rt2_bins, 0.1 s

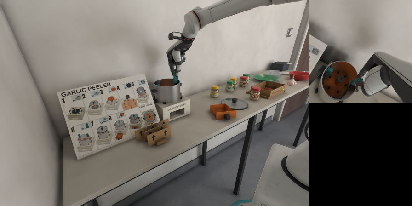R 693 -113 243, 4 -1 -100, 92 -38 4, 0, tips 21 50 176, 23 77 178, 9 64 90, -15 61 80, -31 59 72. Base. Camera 172 574 463, 65 -63 -42, -72 -69 -8

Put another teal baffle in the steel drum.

0 129 128 123 128 128 128 254 129 128 129 128 128 128 128 128 128 128 128 128 128 128 128 128 128 128
